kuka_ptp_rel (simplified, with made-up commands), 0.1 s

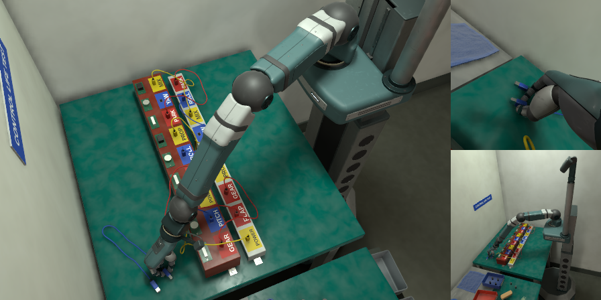R joints -24 83 58 2 21, 700 310 14, -7 20 -98, 99 13 -4, 2, tips 16 35 123, 16 59 124, 6 44 72. Torso joints 783. Base. Camera 689 729 1226, -21 -51 -83, -92 38 0

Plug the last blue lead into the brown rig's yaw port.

GRIP(0.0)
